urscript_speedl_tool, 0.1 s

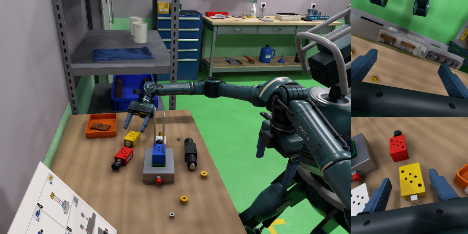R -158 584 970, -26 50 -82, -95 1 31, 68. L 285 459 575, 0 100 0, 30 0 -95, 110. Base. Camera 646, 2 48 88, 100 -3 0

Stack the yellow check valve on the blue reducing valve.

speedl(in_tool([-0.070, -0.003, 0.114, 0.00, 0.00, 0.00]), a=5) # right
rq_move(98) # right
speedl(in_tool([0.000, 0.000, 0.000, 0.00, 0.00, 0.00]), a=5) # left
rq_move(0) # left
set_base([0.000, 0.000, 0.00])
